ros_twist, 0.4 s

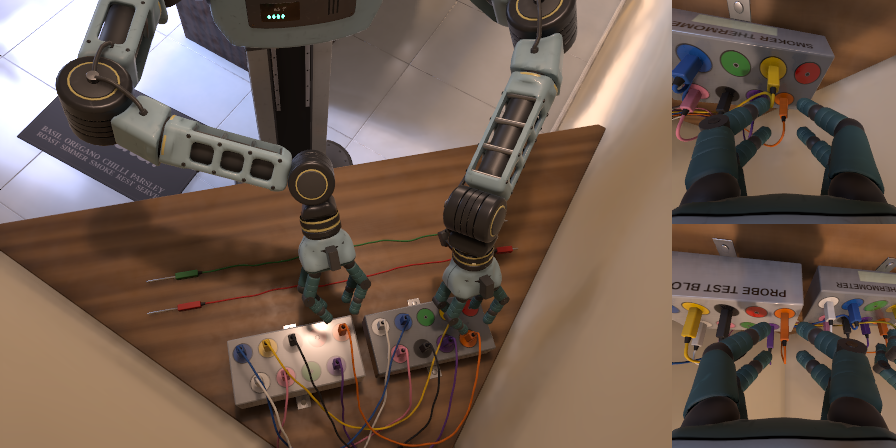R 621 -41 134, 68 6 -74, -11 99 -2, 25, tips 19 -21 131, 19 20 131, -19 22 131, -19 -22 131. L 676 177 108, 45 9 -89, -16 99 2, 27, tips 19 21 131, 19 -22 131, -19 -23 131, -19 23 131. Base. Camera 819 -126 906, -40 13 -91, 22 98 5

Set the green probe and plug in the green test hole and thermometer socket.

right_twist: {linear: {x: -0.087, y: -0.069, z: 0.068}, angular: {x: -0.35, y: 0.34, z: 0.33}}
right_gripper: {position: 0.026}
right_thumb: {thumb_x: 0.000, thumb_y: 0.000, thumb_z: 0.000}
right_index: {index_x: 0.000, index_y: 0.000, index_z: 0.000}
right_middle: {middle_x: 0.000, middle_y: 0.000, middle_z: 0.000}
right_ring: {ring_x: 0.000, ring_y: 0.000, ring_z: 0.000}
left_twist: {linear: {x: -0.086, y: 0.031, z: 0.087}, angular: {x: 0.31, y: 0.35, z: -0.38}}
left_gripper: {position: 0.026}
left_thumb: {thumb_x: 0.000, thumb_y: 0.000, thumb_z: 0.000}
left_index: {index_x: 0.000, index_y: 0.002, index_z: 0.000}
left_middle: {middle_x: 0.000, middle_y: 0.003, middle_z: 0.000}
left_ring: {ring_x: 0.000, ring_y: -0.002, ring_z: 0.000}
cmd_vel: {linear: {x: 0.000, y: 0.000}, angular: {z: 0.000}}
